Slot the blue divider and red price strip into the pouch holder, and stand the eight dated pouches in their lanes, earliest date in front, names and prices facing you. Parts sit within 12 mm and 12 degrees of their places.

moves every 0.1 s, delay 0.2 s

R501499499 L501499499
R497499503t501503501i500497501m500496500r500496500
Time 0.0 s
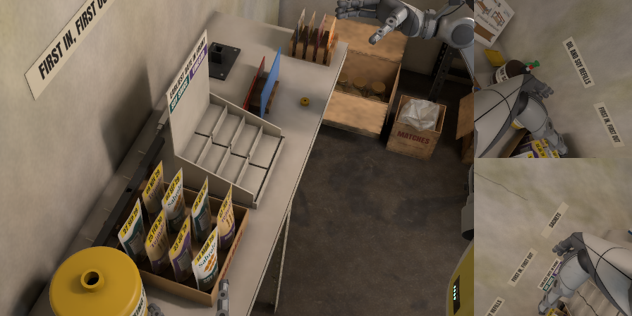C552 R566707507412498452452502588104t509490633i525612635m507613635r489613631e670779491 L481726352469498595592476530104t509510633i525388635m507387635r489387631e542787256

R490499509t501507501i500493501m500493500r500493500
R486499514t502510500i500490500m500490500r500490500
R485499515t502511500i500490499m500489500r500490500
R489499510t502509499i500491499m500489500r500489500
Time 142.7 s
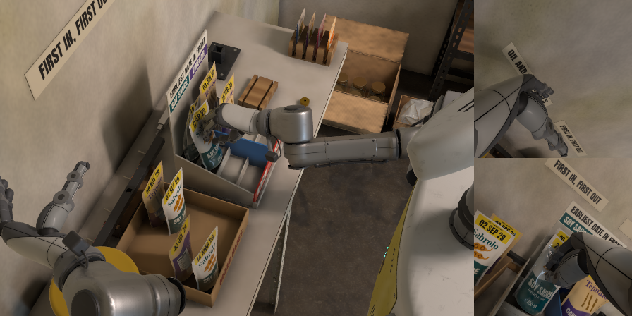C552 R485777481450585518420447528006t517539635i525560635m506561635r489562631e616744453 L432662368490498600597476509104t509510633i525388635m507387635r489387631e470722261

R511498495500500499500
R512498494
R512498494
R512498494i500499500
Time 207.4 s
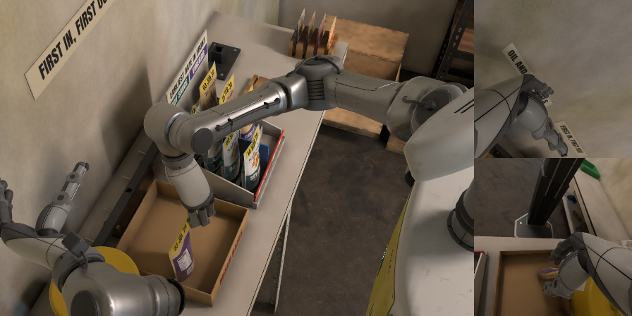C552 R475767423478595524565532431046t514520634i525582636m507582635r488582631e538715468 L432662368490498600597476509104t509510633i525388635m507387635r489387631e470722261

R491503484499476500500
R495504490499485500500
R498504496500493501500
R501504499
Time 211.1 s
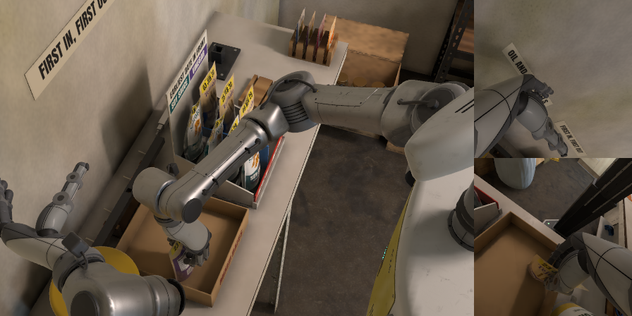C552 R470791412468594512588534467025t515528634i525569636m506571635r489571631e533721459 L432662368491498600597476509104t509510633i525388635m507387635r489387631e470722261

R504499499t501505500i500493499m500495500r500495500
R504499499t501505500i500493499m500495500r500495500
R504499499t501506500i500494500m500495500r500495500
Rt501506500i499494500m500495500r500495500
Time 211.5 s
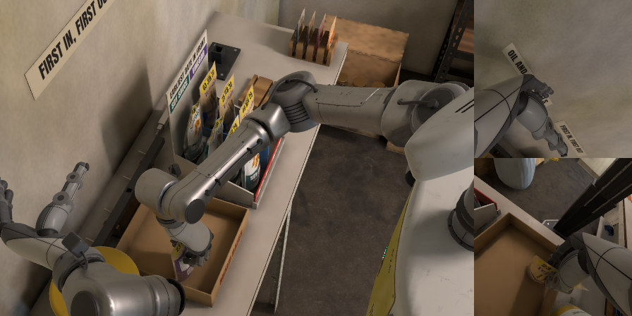C552 R472791412468594512588534467017t515531634i525562636m507565635r489565631e534721460 L432662368491498600597476509104t509510633i525388635m507387635r489387631e470722261

Rt501507500i499493500m500494500r500495500
Rt501508499i499492498m500494499r500494500
Rt501504499i500492498m500493499r500494500
Rm500493499r500494500
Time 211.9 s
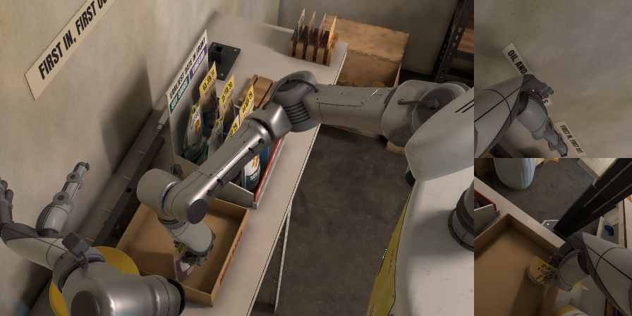C552 R472791411468594512588534467010t516533636i525558637m507560636r489559632e534721460 L432662368490498600597476509104t509510633i525388635m507387635r489387631e470722261

Rm500493499
Rt501509498i498497499m500498499
R502499500t502515497i498495498m499497498r500498499
Rt502515497
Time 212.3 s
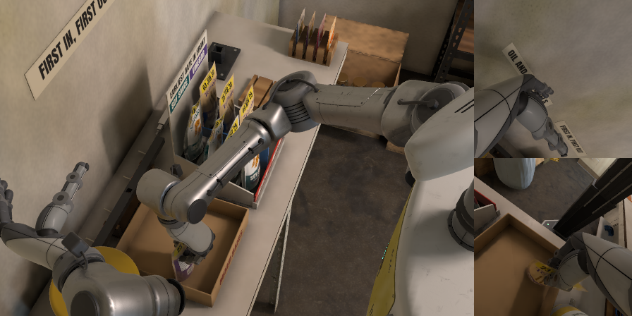C552 R472791411468594512588534467007t515531635i526553635m507555637r489553632e534721460 L432662368490498600597476509104t509510633i525388635m507387635r489387631e470722261

Rt502513497
R502491499t501511497
R503481499t501510497
R505467498500500500500t501510497
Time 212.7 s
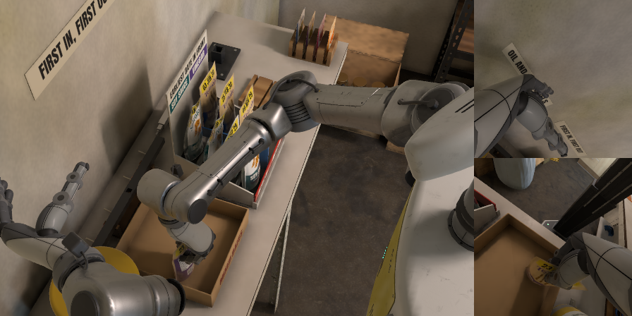C552 R473791411468594512588534467002t516536635i525553635m506555636r488552632e534721460 L432662368491498600597476509104t509510633i525388635m507387635r489387631e470722261

R507454498t501510497
R507446499500501500500e493474513
R507446500500503500500e490464516
R509453503500507499500e495467516
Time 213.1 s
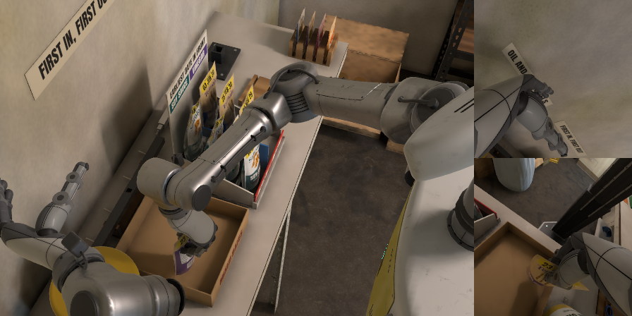C552 R474775411468594512588535466001t516537635i526553635m506556636r488552632e533713465 L432662368491498600597476509104t509510633i525388635m507387635r489387631e470722261

R512460507500511499500
R516470511500517499500t501509498
R520478515500522499500t501509498
R524483520500527500500
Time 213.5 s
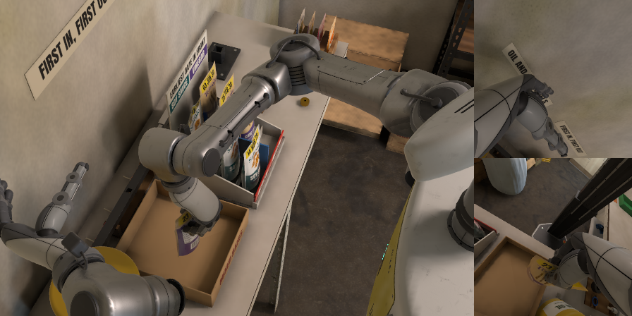C552 R478756413470594516583535456001t516537635i526553635m506556636r488552632e535702473 L432662367491498600597476509104t509510633i525388635m507387635r489387631e470722261

R526483524500531500500
R526484528500533500500
R525484530499535500500
R523484531499535500500
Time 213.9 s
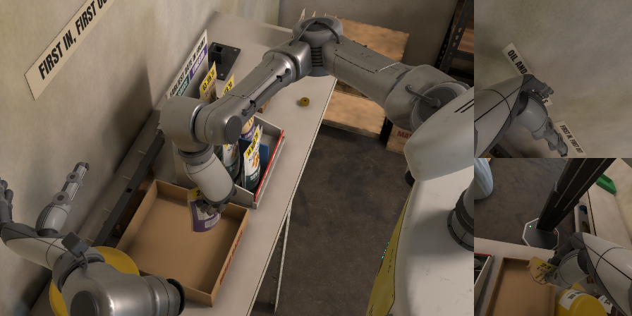C552 R489749423479594527557535425001t516537635i526553635m506556636r488552632e550698483 L432662368491498600597476509104t509510633i525388635m507387635r489387631e470722261

R521484532499534499500e545489516
R520484533498534499500e546488513
R520485534496534499500
R519488536495534501500
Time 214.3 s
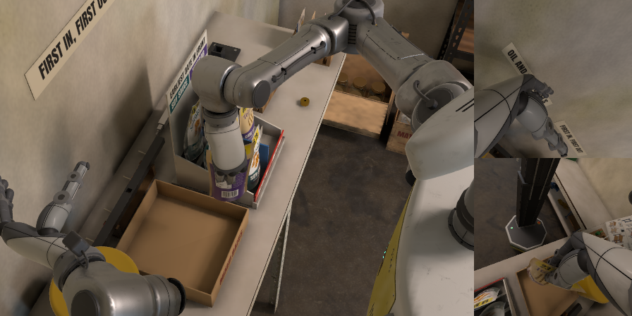C552 R499742437496595532512532406001t516537635i526553635m506556636r488552632e571692491 L432662368491498600597476509104t509510633i525388635m507387635r489387631e470722261

R518491537494534502500
R518495537492535503500
R518497537492535504500
R518498538493534506500
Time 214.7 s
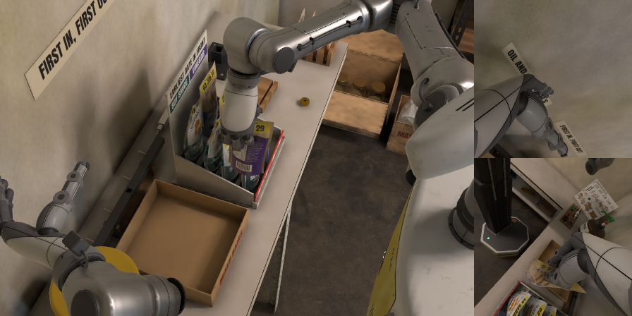C552 R507738453509597522462524410001t516537635i526553635m506556636r488552632e595680494 L432662368491498600597476509104t509510633i525388635m507387635r489387631e470722261

R518499537493534507500
R518499537494535508500
R517499536495534508500t501509497
R513498527497525507500t501509497
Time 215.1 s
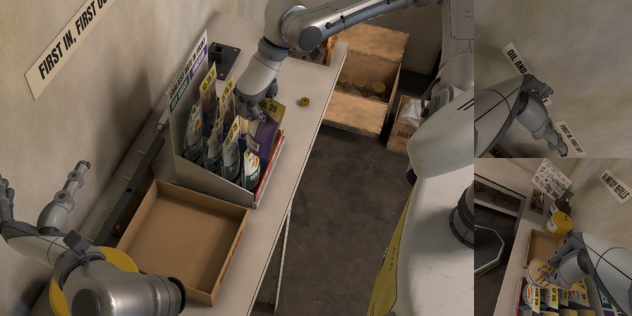C552 R515738470508600505420509441001t516537635i526553635m506556636r488552632e615657490 L432662368491498600597476508104t509510633i525388635m507387635r489387631e470722261

R508498516500516505500t501509497
R506499511500511503500t501509498
R506498511500510503500t501509498e495483494
R507498512500511503500t501509498e503492496
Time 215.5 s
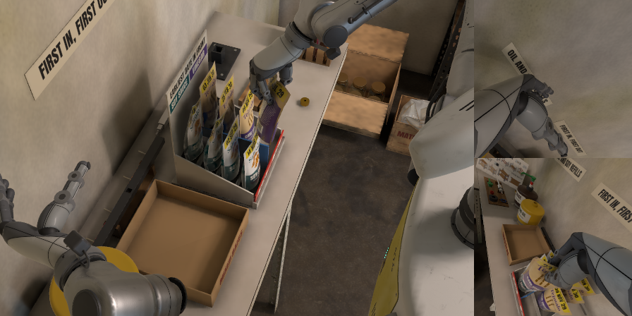C552 R519738480499600500404499471001t516537635i526554635m506556636r488552632e613635484 L432662368490498600597476509104t509510633i525388635m507387635r489387631e470722261

R507497512500511504500e510503498
R506498509500510504500e514511501
R505498505500507503500e513513502
R506500503500506501500e511512501
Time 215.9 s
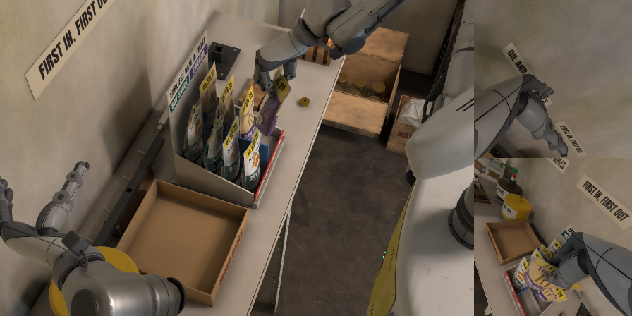C552 R520738486495600500401495486001t516537635i526554635m506556636r488552632e616633483 L432662368491498600597476509104t509510633i525388635m507387635r489387631e470722261

R504500502500505501500e509511501
R504500501500505502500e507509501
R504499503500506502500e505508501
R506501502499505501500e506508500
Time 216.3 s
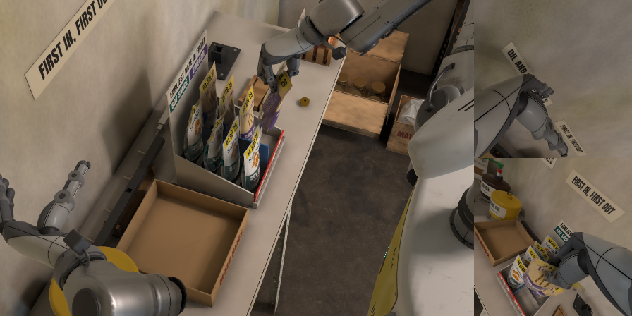C552 R522738489492600500400492495001t516537635i526554635m506556636r488552632e621637483 L432662368491498600597476509104t509510633i525388635m507387635r489387631e470722261

R505500504500505501500e507507499
R504500504500505501500e507508499
R503499502500505502500e505508500
R503499503500505502500
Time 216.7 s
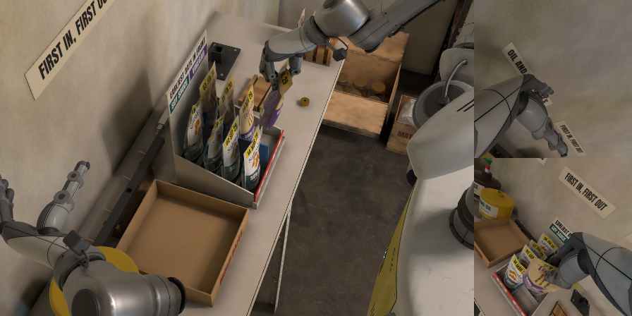C552 R523738491490600500401490503001t516538635i526554636m506556636r488552632e624640482 L432662368491498600597476509104t509510633i525388635m507387635r489387631e470722261

R504499504500505501500
R505499508500509502500
R507499514501515504500
R506501514502515505500
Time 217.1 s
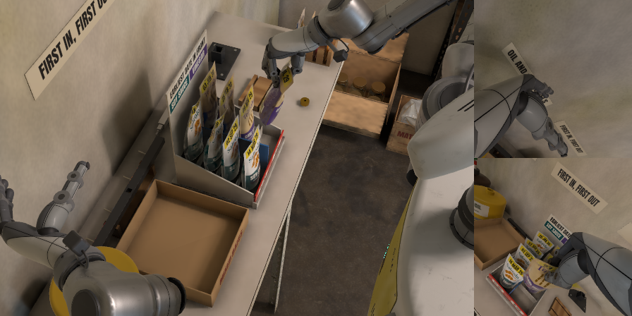C552 R524738494488599501401488511001t516538635i526554635m506556636r488552632e627643481 L432662368491498600597476509104t509510633i525388635m507387635r489387631e470722261

R506508510501511504500
R505515506500508502500
R503523504500505501500
R501533502
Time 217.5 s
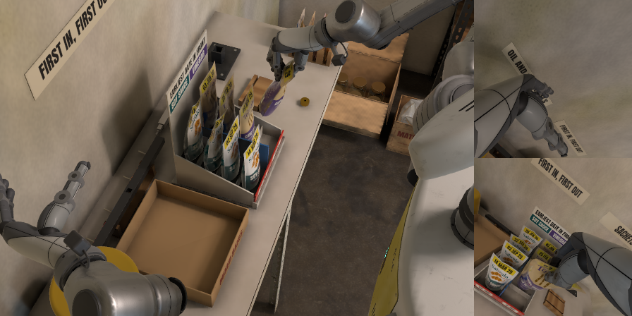C552 R526741500483598506406482530001t516538635i526554635m506556636r488552632e627644482 L433662368490498600597476509104t509510633i525388635m507387635r489387631e470722261

R501534499500501500500
R501526497e469503512
R502514497e484505506
hold
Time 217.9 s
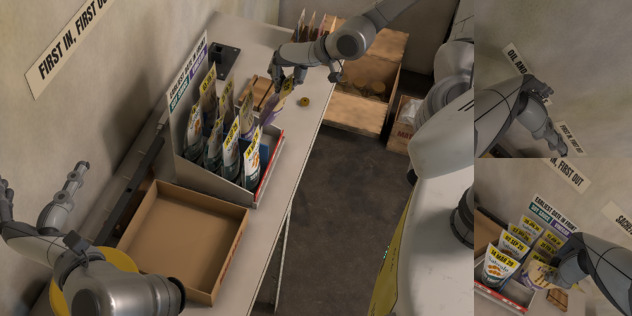C552 R526755501482598507408481533001t516538635i526554636m506555636r488552632e611643488 L432662368490498600597475509104t509510633i525388635m507387635r489387631e470722261

hold
R501498498
hold
hold
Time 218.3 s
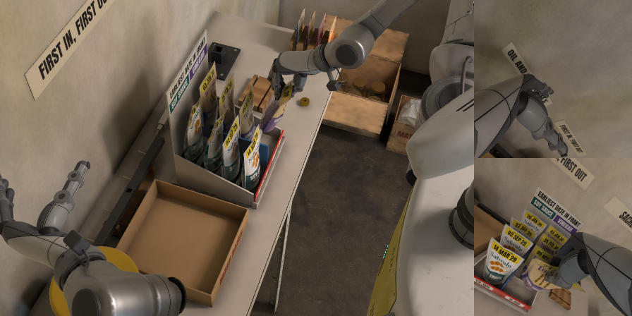C552 R527757501482598507408481533001t516538635i526554636m506555636r488552632e610644488 L432662368491498600597476509104t509510633i525388635m507387635r489387631e470722261

hold
hold
hold
hold
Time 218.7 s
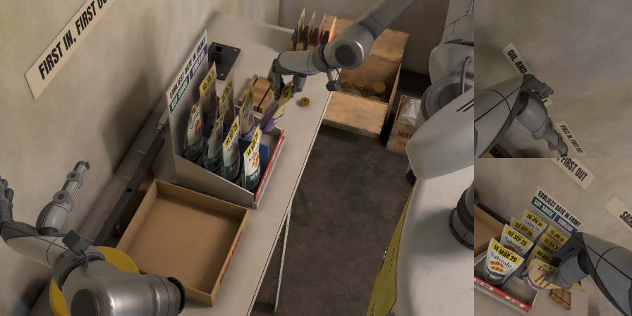C552 R526758501482598507408481533001t516538635i526554636m506555636r488552632e610644488 L432662368490498600597476509104t509510633i525388635m507387635r489387631e470722261

hold
hold
hold
hold
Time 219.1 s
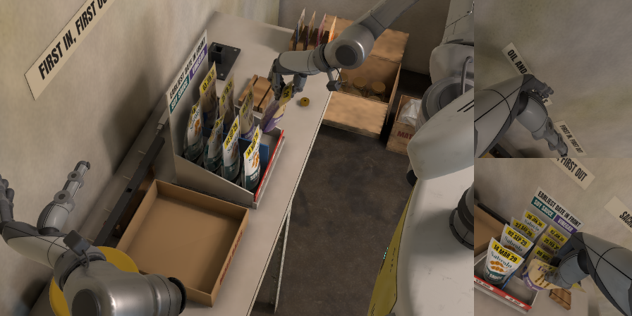C552 R527758501482598507408481533000t516538635i526554636m506555636r488552632e610644488 L432662368490498600597476509104t509510633i525388635m507387635r489387631e470722261

hold
hold
hold
hold
